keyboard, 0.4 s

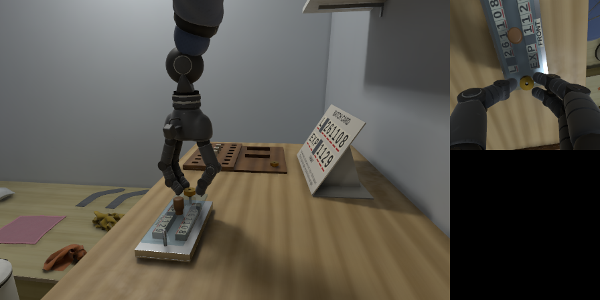R -82 255 609, 0 100 0, -91 0 41, 26, tips 0 -25 176, 15 23 178, -15 24 178. Base. Camera 1122, 0 27 96, 100 1 0

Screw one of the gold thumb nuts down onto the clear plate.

> w2 q41
